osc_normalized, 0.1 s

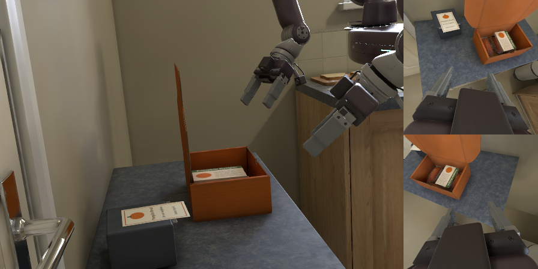R 359 -232 172, 62 33 -71, 47 -88 0, 78. L 365 237 174, 63 -34 -70, -47 -88 0, 78. Base. Camera 657 1046 398, -11 -97 -23, -99 13 -9

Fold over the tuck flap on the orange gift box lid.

[0.000, 0.000, 0.000, 0.000, 0.000, 0.000, -0.66, 0.000, 0.000, 0.000, 0.000, 0.000, 0.000, -0.66, -0.008, 0.037, -0.021]
